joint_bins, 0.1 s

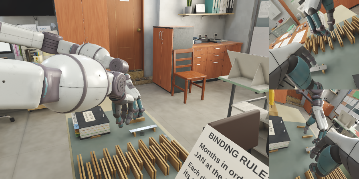R joints 89 20 -102 82 84 -34 3, 712 145 937, -3 6 -100, 48 87 3, 14, tips 21 41 153, 33 75 154, 9 75 154. L joints 70 53 -77 80 95 -44 -33, 746 306 893, -1 0 -100, -64 77 0, 60, tips 21 -12 153, 30 -94 155, 6 -92 154. Torso joints 559. Base. Camera 751 -590 1351, 2 94 -34, 100 -2 -2

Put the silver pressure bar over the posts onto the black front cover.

128 128 128 128 128 128 128 29 128 128 128 128 128 128 128 128 128 128 120 131 115 136 121 109 104 128 125 128 128 130 128 128 128 128 128 128 128 128
